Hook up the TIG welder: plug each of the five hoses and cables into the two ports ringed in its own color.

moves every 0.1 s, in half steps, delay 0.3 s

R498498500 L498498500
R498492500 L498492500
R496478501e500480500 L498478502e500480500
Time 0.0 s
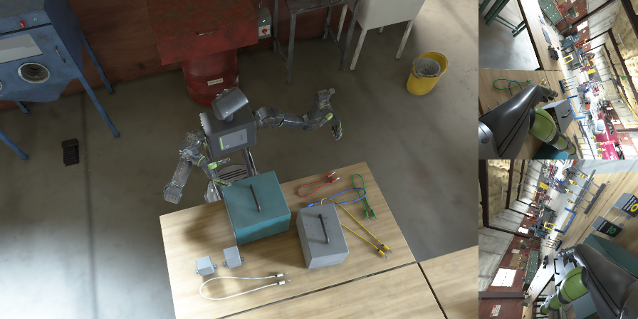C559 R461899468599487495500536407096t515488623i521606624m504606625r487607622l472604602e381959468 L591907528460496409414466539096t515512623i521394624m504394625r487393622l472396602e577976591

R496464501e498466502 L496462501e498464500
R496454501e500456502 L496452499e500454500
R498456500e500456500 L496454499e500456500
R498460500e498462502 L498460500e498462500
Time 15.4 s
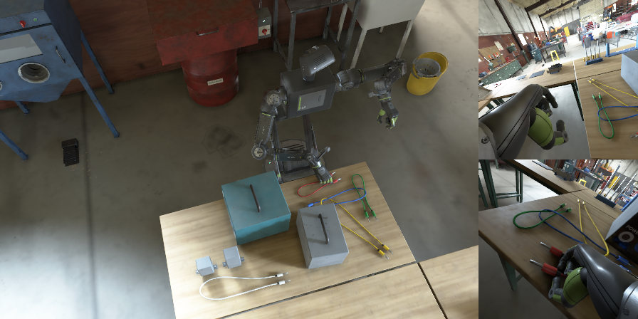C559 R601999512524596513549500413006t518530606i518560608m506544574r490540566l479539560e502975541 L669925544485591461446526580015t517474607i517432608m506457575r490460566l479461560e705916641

Rt500504500i501495500
Rt500502499i500497498
Rt501511494i502490493m500500497r500500497l500500498
Rt502517490i504484489
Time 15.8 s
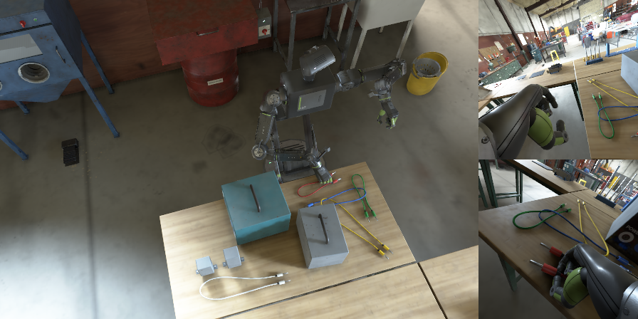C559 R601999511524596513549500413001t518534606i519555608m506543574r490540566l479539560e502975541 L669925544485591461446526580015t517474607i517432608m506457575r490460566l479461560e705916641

Rt502518490i504483489m500500497r500500497l501500497
Rm500500497r500500497
R495500503m500500497r500500497l501501498
Rm500500497r500500497l500500498
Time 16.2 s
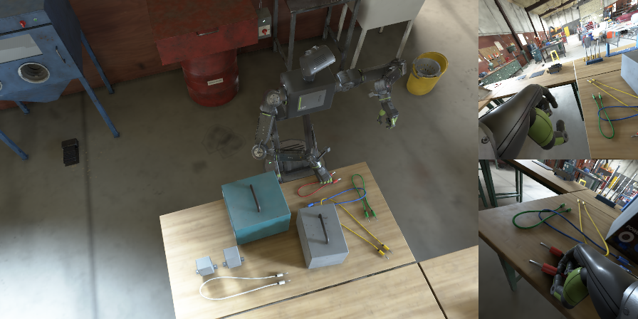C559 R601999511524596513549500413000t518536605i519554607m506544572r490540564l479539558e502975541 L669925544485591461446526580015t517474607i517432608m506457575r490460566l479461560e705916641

Rm500500497r500500497l500500498
hold
Rm500500497r500501497l500501498
hold
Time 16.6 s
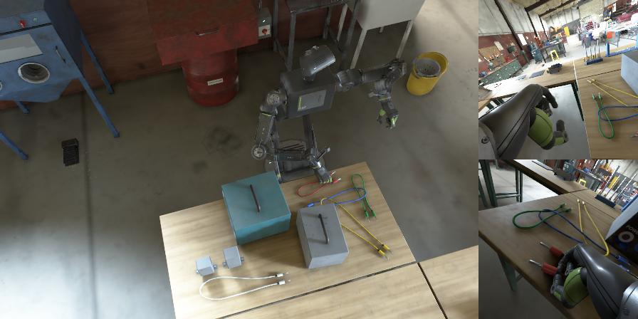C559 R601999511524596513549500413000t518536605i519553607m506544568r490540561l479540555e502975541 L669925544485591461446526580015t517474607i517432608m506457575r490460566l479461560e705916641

R498496502
R496480501502508500500m500501498r499501499l500501498
R494456499502516500500t501516491i503485490
R489438494504526499500t501511495i502488494r499501499
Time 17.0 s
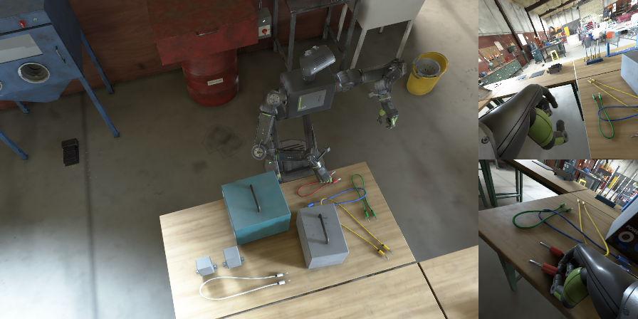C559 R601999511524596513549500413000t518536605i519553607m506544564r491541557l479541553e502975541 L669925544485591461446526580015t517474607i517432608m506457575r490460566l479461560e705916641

R484434489506532499500t501508497i502492496m500501499r500501499l500501499
R477438481506534499500
R471444478506536499500i500491495r500501499e509482483
R468452476509536498500r500501500e507484485
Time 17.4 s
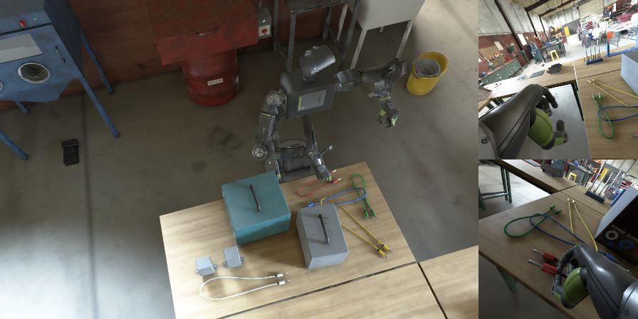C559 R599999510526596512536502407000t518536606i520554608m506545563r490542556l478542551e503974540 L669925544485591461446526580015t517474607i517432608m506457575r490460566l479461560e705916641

R468456476507536497500e506486487
R466460475507536497500
R466462473507536497500
R464466473507536497500
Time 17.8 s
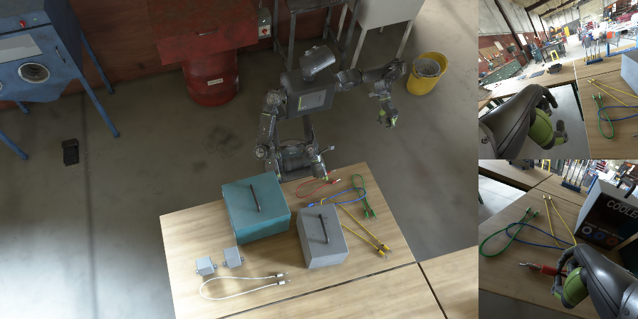C559 R594990505531595510510507401000t517535606i520554608m506546562r490543556l478542550e505971537 L669925544485591461446526580015t517474607i517432608m506457575r490460566l479461560e705916641

R464468473505534497500
R464472473505534497500
R464476473505536495500
R464484475505536495500
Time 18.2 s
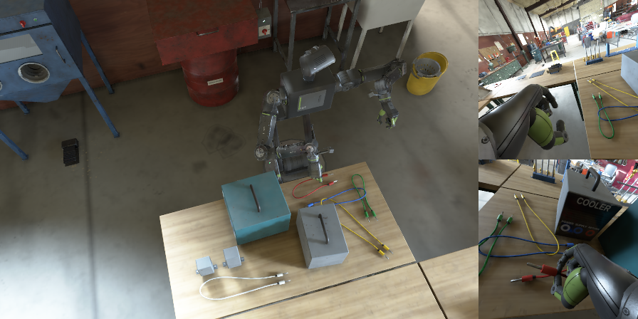C559 R587982499535593506483512402000t517535606i520554608m506546562r490543556l478542550e506969535 L669925544485591461446526580015t517474607i517432608m506457575r490460566l479461560e705917641

R464490475503536494500
R464496475503536494500
R464500475503536494500
R464508475503536494500e496502501
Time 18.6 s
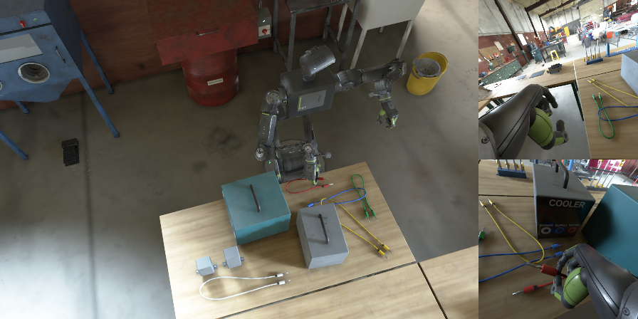C559 R580978493539592499458517411000t517535606i520554608m506546562r490543556l478542550e507967534 L669925544485591461446526580015t517474607i517432608m506457575r490460566l479461560e705917641

R464512473501536494500
R462518473501534494500
R464524475501534494500
R464528475501536494500
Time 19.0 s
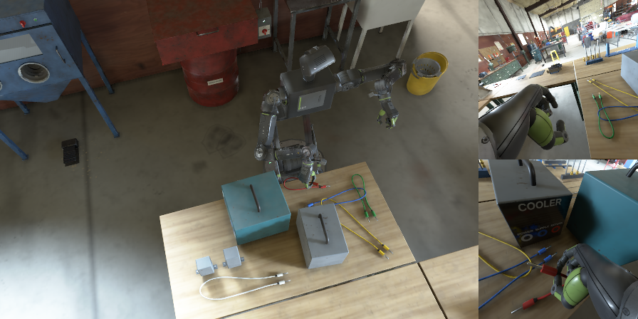C559 R572979486542590490437522426000t517535606i520554608m506546562r490543556l478542550e506968535 L669925544485591461446526580015t517474607i517432608m506457575r490460566l479461560e705917641

R464530475499536494500
R466532475499536492500
R466532473499536492500
R469532472499536494500
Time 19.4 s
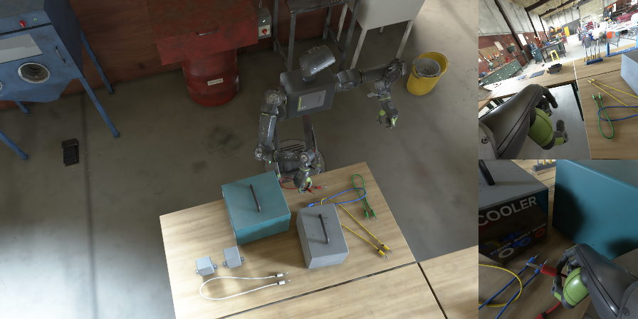C559 R565984480542588480420526445000t517535606i520554608m506546562r490543556l478542550e506971537 L669925544485591461446526580015t517474607i517432608m506457575r490460566l479461560e705917641

R469532470499534494500
R477528471497530493500e508502501
R483524472497526495500
R490518476498520498500
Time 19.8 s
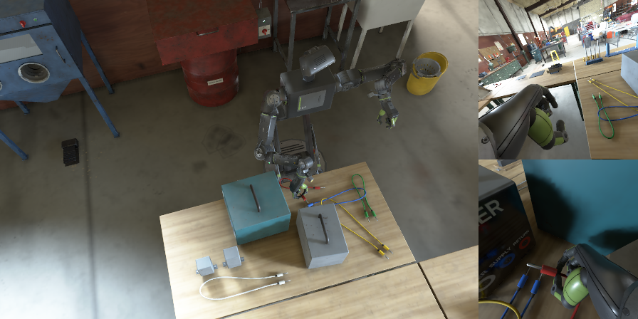C559 R558992473540586469410531468000t517535606i520554608m506546562r490543556l478542550e507974539 L669925544485591461446526580015t517474607i517432608m506457575r490460566l479461560e705917641

R496514479498514498500
hold
R496498497
hold
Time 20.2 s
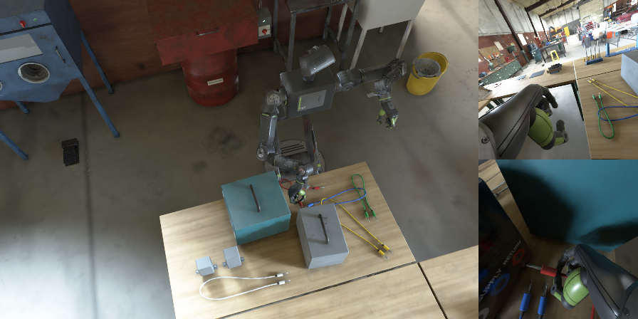C559 R556997467537584461407533484000t517535606i520554608m506546562r490543556l478542550e509974539 L669925544485591461446526580015t517474607i517432608m506457575r490460566l479461560e705917641

R498498502500502500500
hold
hold
hold
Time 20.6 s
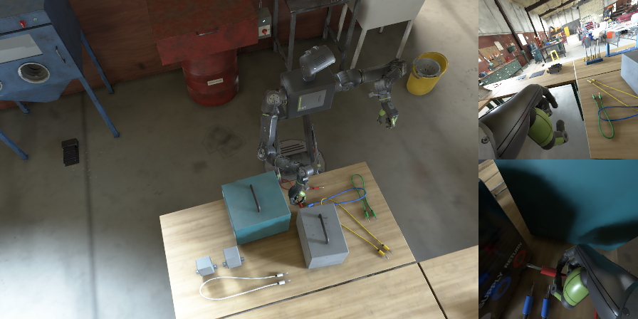C559 R555998466536584460407534486000t517535606i520554608m506546562r490543556l478542550e510974539 L669925544485591461446526580015t517474607i517432608m506457575r490460566l479461560e705917641

R497502483499508496500
R498506469495516493500
R500506478497512495500
R499502494m500500501
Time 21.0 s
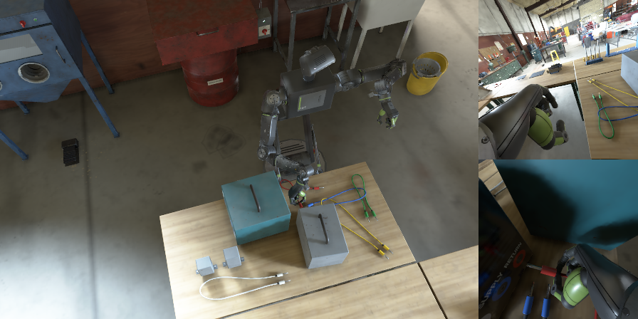C559 R556998465536584459407534487000t517535606i520554608m506546562r490543556l478542550e511974539 L669925544485591461446526580015t517474607i517432608m506457575r490460566l479461560e705917641

hold
hold
hold
hold
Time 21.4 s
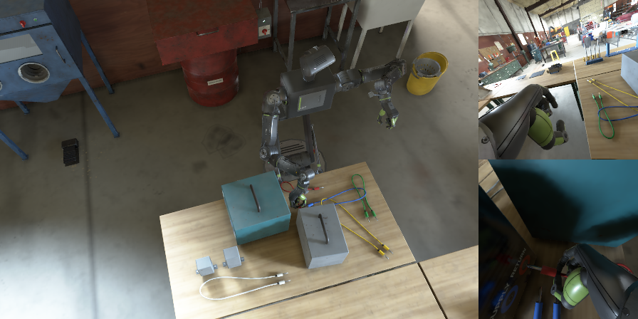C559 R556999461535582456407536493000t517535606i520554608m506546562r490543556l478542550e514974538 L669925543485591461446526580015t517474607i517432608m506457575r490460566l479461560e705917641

hold
R498498498
R499500496
R499504496
R499506496
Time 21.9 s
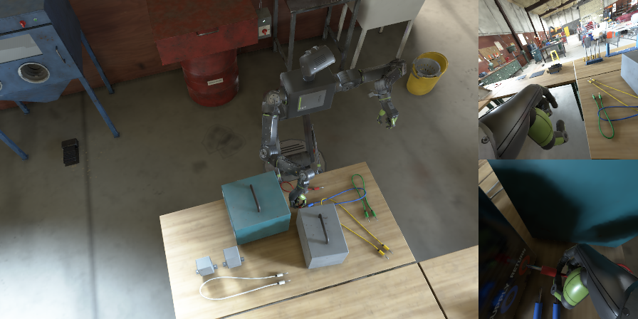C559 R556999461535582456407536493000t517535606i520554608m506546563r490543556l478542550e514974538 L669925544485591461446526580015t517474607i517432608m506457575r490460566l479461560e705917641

R499508496
R498510498
R498510498
R496508497
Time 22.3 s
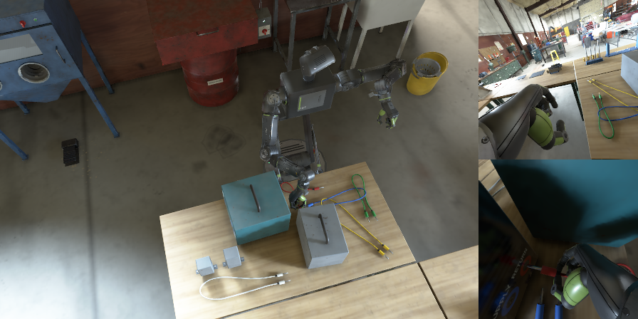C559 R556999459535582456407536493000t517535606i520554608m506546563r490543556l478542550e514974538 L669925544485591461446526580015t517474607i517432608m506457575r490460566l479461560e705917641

R496504497
R498500498
R498496498
R499496496
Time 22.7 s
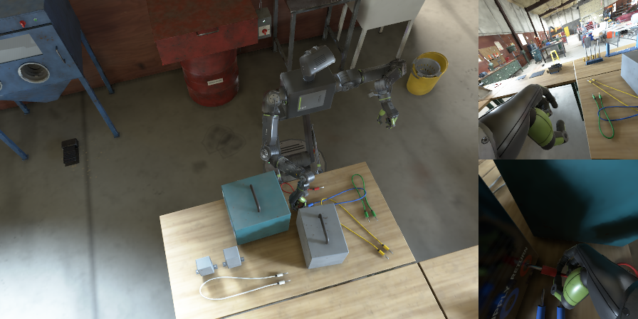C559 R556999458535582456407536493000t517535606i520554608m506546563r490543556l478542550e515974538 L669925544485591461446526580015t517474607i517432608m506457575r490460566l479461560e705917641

hold
hold
hold
hold
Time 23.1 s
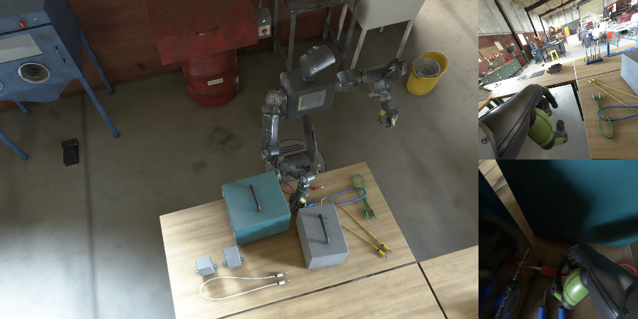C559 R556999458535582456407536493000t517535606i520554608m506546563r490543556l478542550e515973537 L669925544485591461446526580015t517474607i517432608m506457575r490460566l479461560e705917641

hold
R498490500
R498482498
R500478498
R501478496t502511494i501489493
R501480494t502512494i501487492
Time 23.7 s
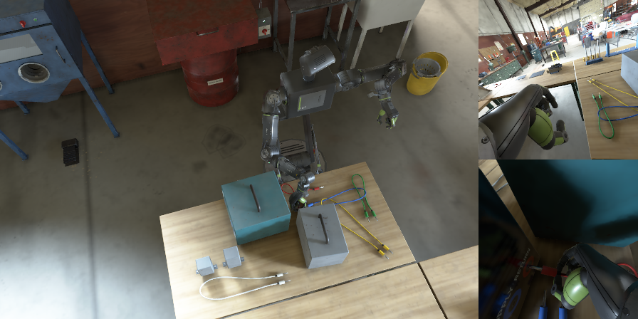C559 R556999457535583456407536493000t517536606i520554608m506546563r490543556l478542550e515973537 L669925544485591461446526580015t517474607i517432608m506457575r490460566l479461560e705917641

R501482494t503514492i502486490
R501486494t503516491i503484489
Rt503517490i503483488l500499500
R499494492t504518490i504482487
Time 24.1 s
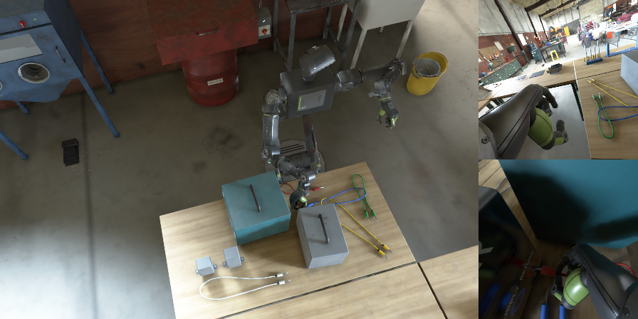C559 R556998457535583456407536493000t516536606i519554608m506546563r490543556l478542550e516972536 L669925544485591461446526580015t517474607i517432608m506457575r490460566l479461560e705917641

R500494488
R502494488
hold
hold
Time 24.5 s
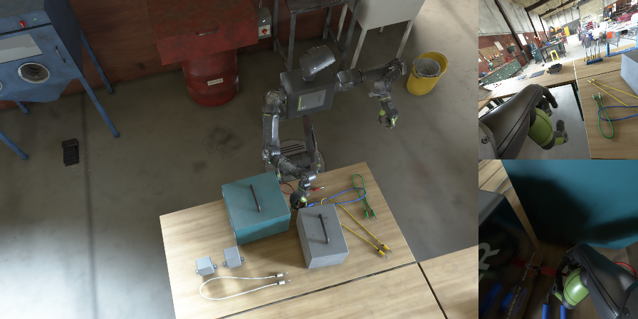C559 R556997456535583456407536493000t515537605i519554608m506546563r490543556l478542550e517971535 L669925544485591461446526580015t517474607i517432608m506457575r490460566l479461560e705917641

hold
hold
R498496502
R497496506
